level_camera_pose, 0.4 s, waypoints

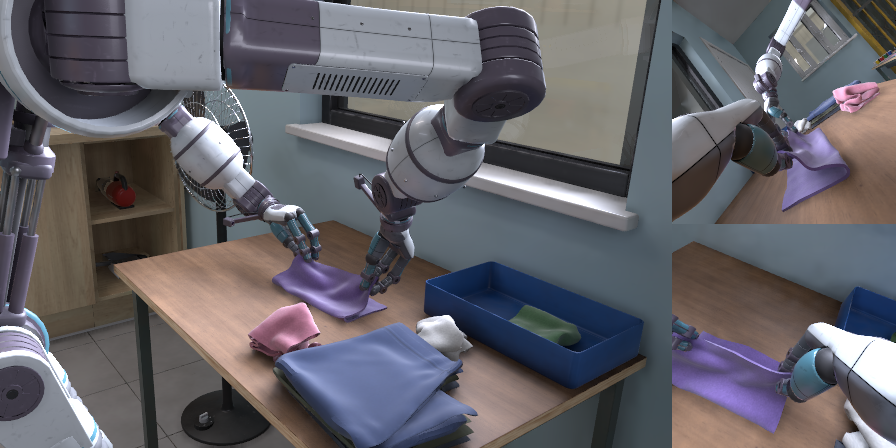R 87 553 1282, -48 88 -3, 67 39 63, 0, tips 21 47 154, 31 66 155, 6 63 155. L -57 551 1436, 51 72 -46, -44 68 58, 0, tips 22 -48 154, 30 -68 156, 6 -65 155. Base. Camera 619, 1 31 95, 100 -2 0
R522638571452588497567539563000t500500500i500500500m500500500 L486638609551572454456568558000t500500500i500500500m500500500 B500500500

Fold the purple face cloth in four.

R524641572450586494566542562000t502516495i499488495m500495497 L487640610549574454454567558000t501485494i499513495m500504498
